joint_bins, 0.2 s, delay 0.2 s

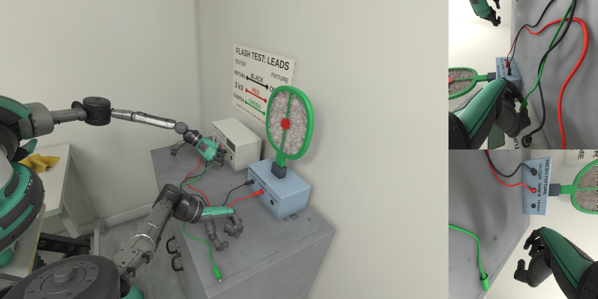R joints 104 45 -121 113 -151 79 -128, 542 -244 964, 23 -69 -68, 95 31 0, 13, tips 17 27 106, 18 67 108, 6 43 74, -10 40 66, -22 39 59. L joints 81 38 -92 69 115 -24 -97, 692 136 943, 73 0 -69, -1 100 0, 3, tips 17 -33 107, 18 -58 108, 7 -46 62, -10 -44 56, -22 -42 51. Torso joints 299. Base. Camera 349 -562 1507, 38 75 -54, 89 -45 0

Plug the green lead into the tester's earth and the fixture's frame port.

123 126 129 128 135 150 144 35 128 128 128 128 128 128 128 128 128 128 128 128 128 128 128 128 128 128 128 128 128 128 0 128 128 128 128 128 128 128 128 128 128 128 128 128 128 128 128 128 128 128
